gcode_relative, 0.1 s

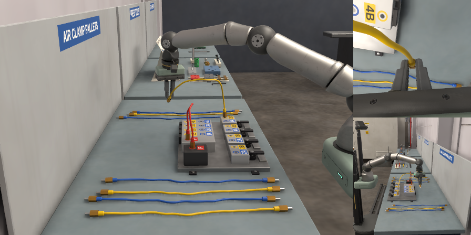R 672 -374 161, 5 -16 -99, 95 30 0, 11. Base. Camera 587 1189 552, 3 -95 -30, -100 -3 -2

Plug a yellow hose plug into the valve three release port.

G91 G1 X-16.3 Y14.5 Z3.0 A6.7 B1.6 C-3.0 S0.0
